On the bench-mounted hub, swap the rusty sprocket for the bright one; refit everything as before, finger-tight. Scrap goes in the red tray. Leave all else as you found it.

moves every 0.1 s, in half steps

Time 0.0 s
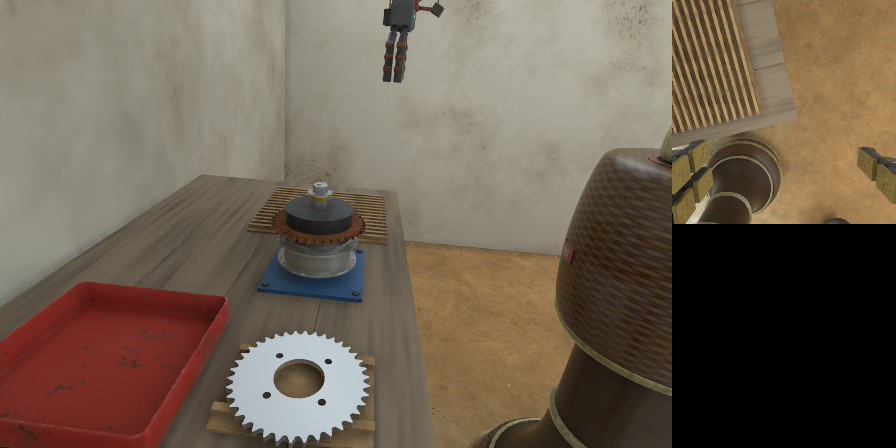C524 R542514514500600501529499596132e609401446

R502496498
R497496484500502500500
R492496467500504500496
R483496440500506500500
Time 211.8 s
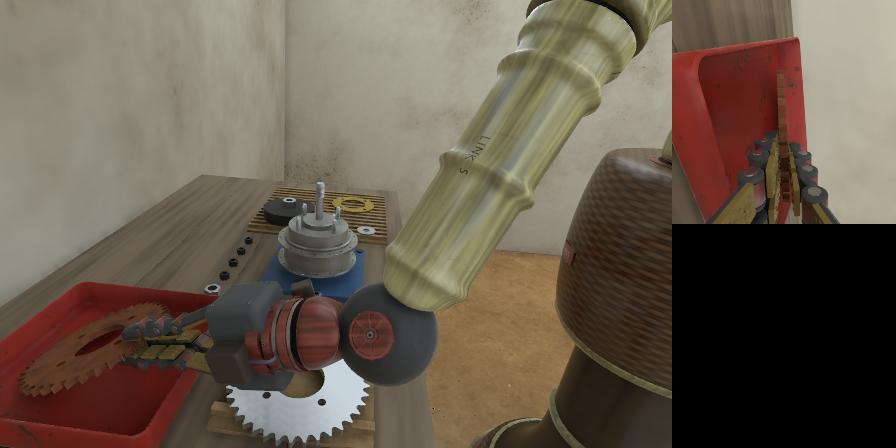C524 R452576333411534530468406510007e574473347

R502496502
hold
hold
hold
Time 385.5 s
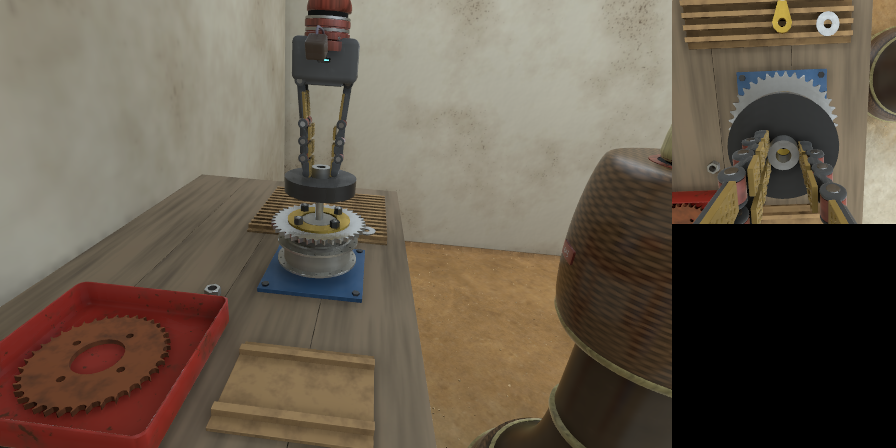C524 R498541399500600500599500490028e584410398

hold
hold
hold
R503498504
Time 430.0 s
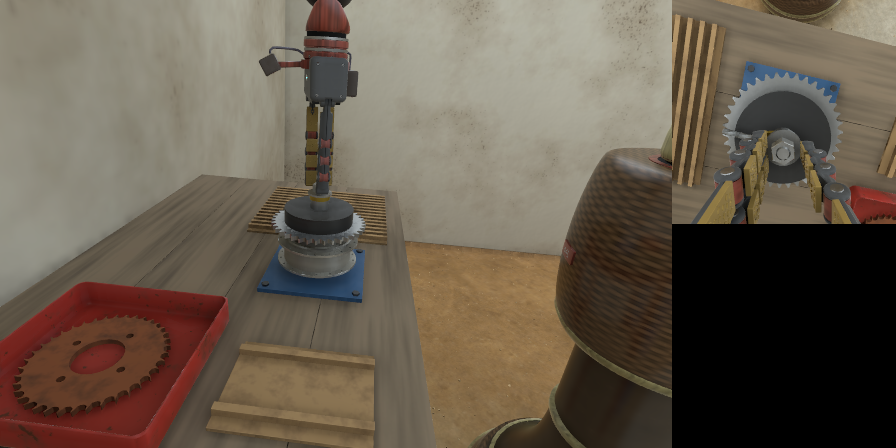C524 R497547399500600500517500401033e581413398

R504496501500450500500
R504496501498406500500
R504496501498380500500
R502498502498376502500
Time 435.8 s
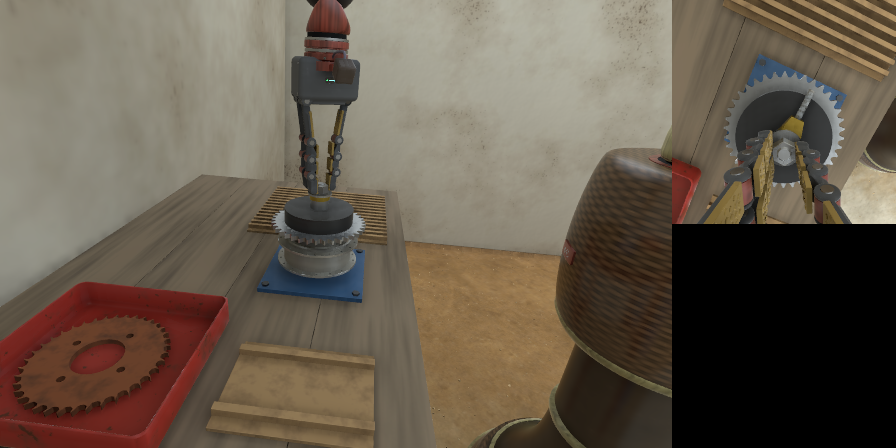C524 R498548400500600500597500526021e581413398

R502496502500612500500
R502496502500588498500
R502496502500560498500
R502496502500544500500
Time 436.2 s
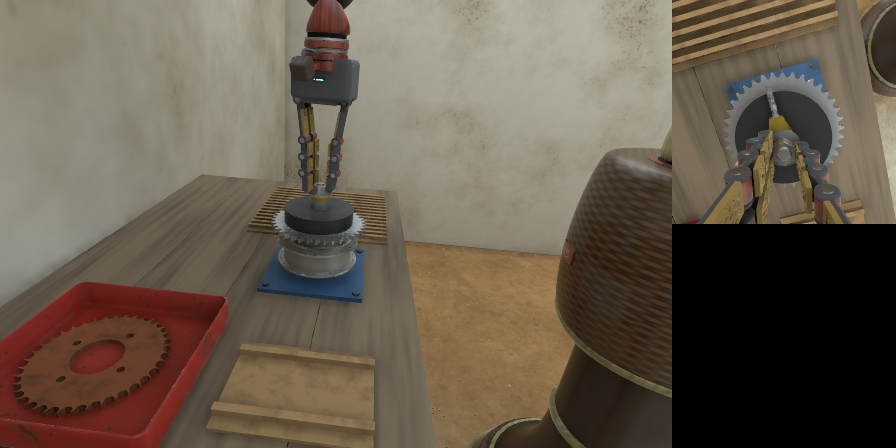C524 R498548400500600500593500464021e581413398

R502496502500540500500
R502496502500540500500
R502496502500540500500
R502496502500540500500
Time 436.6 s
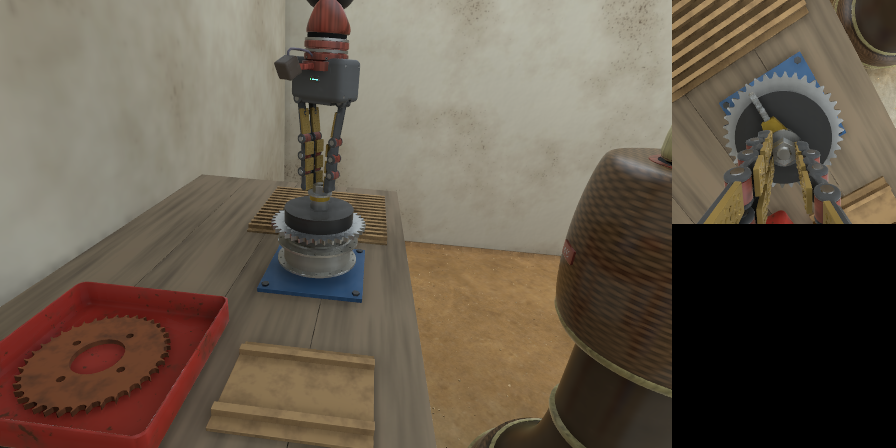C524 R498548400499600500580500440021e581413398

R502496502500540500500
R502496502500540500500
R502496502500540500500
R502496502500532500500
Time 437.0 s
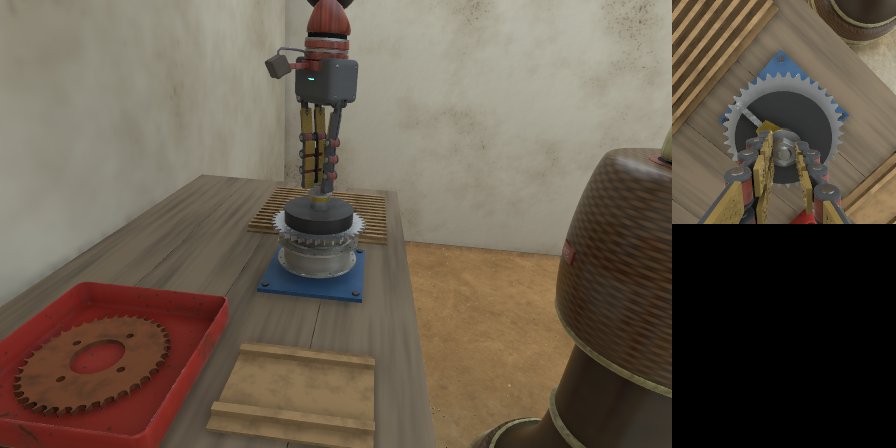C524 R498548400499600500560500420021e581413398

R502496502500490500500
hold
hold
hold
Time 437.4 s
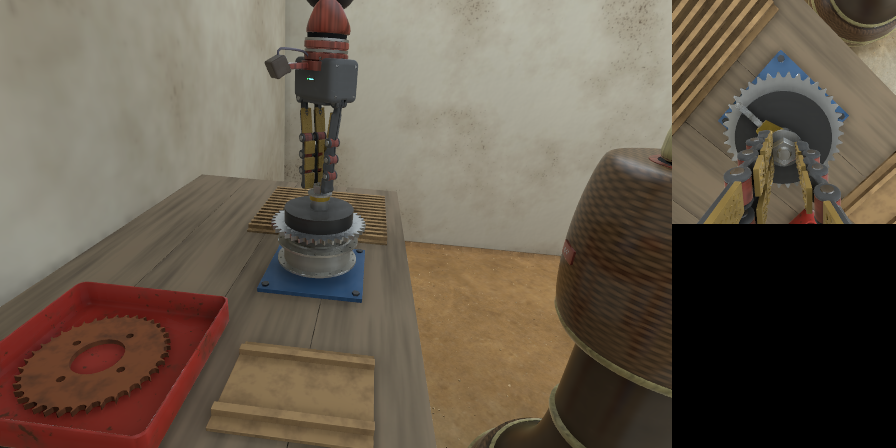C524 R498548400499600500563500423021e581413398

hold
R502496502500498500511
hold
hold
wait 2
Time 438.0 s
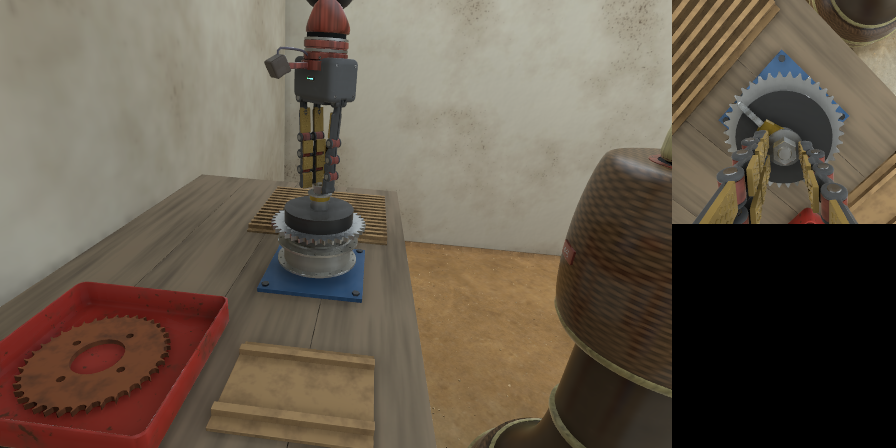C524 R497547400500600500564500423032e581413398

hold
hold
hold
R504478501
R504458501500496500515
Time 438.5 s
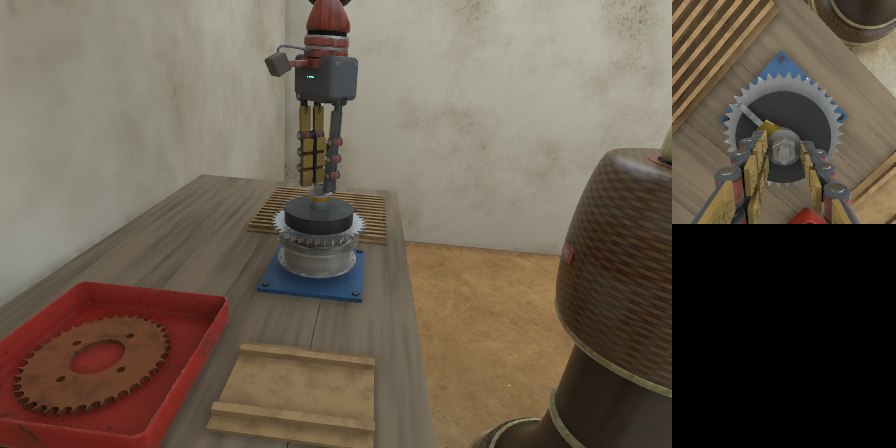C524 R497546400500600500564500423032e581413398

R504436501500472500500
R510430500500446500535
R516424499500424500500
R526426499500412500540
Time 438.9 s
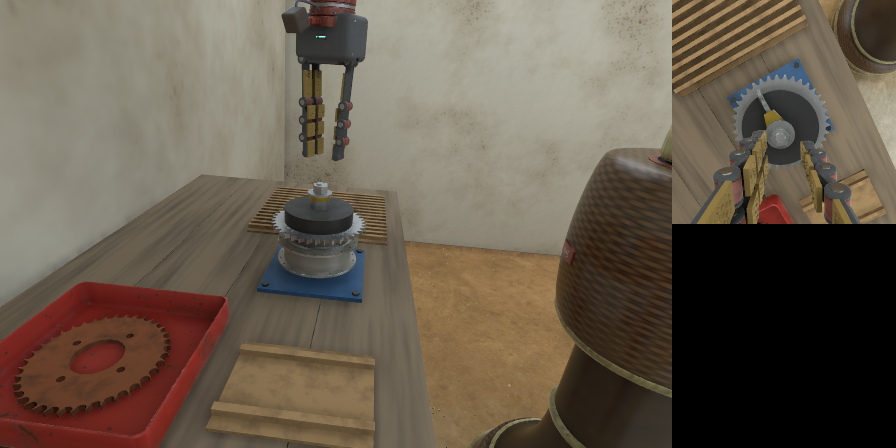C524 R500532399499600500589501454036e587406398

R540432499500406500540
R550440497500406500540
R564448495500406500540
R574454493500406498540
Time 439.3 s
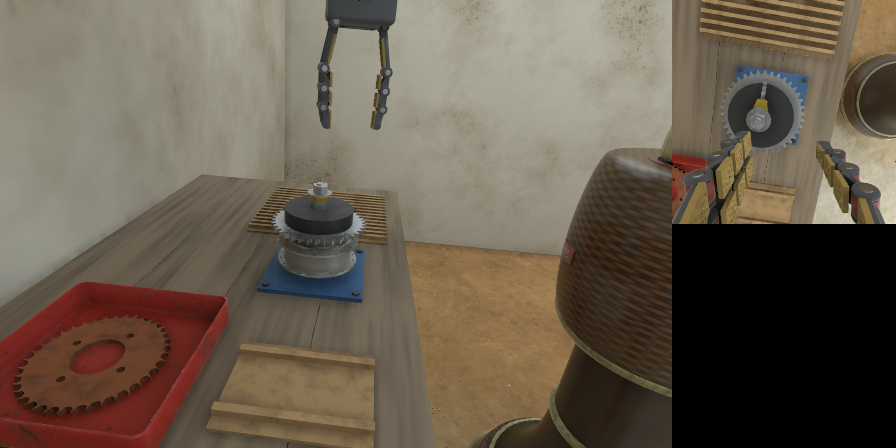C524 R510521398499600500598501518069e599397397

R580462494500410498540
R576466495500416498540
R560476497500434498540
R542482499500454498540
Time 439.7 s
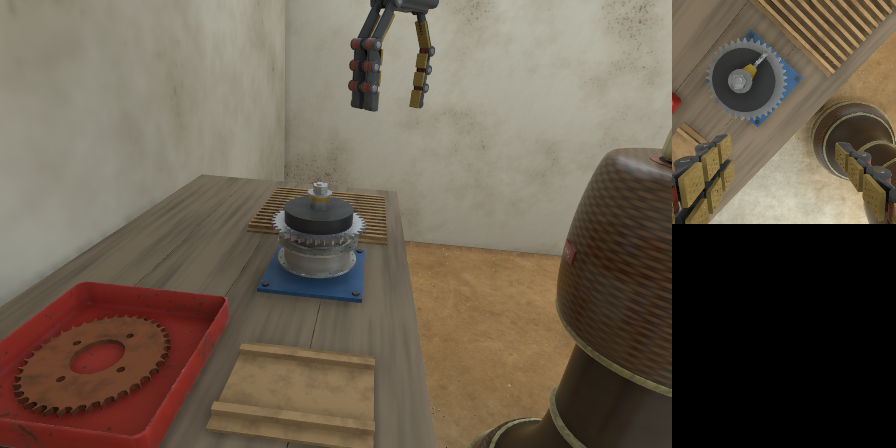C524 R524515397499600500575501566104e612390397

R522492500500478498532
hold
R502498502
R502496502500500500500
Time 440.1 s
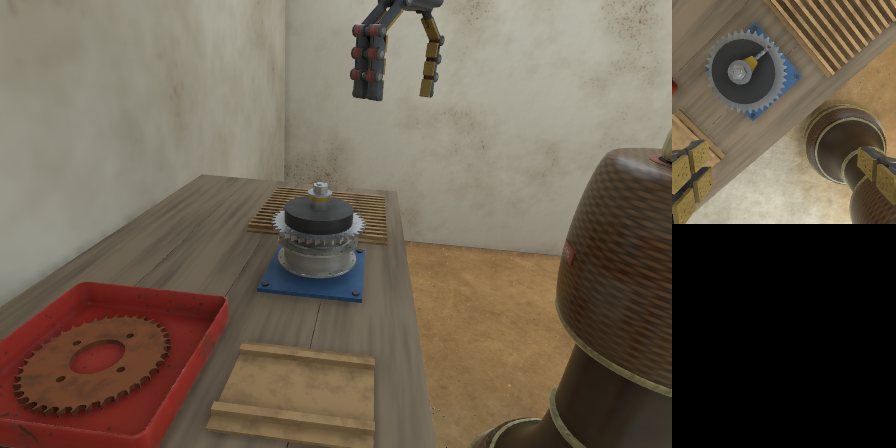C524 R525515397500600500571500570132e614390397

hold
hold
hold
hold
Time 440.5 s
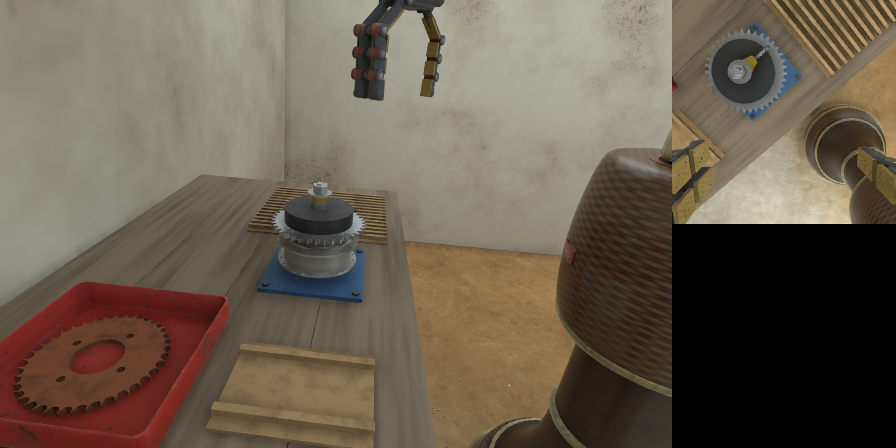C524 R525515397499600500571500571132e614389397

hold
hold
R502496502
hold
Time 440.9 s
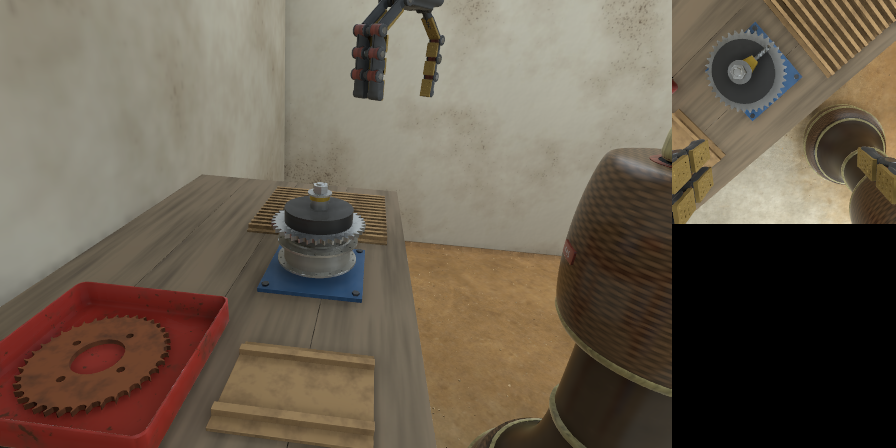C524 R525515397500600500571500571132e614390397

hold
hold
hold
hold
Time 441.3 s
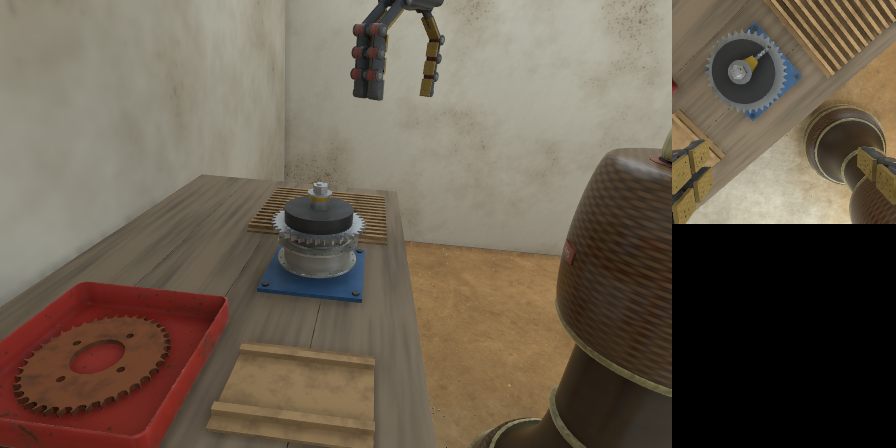C524 R525515397500600500571500571132e614390397

done
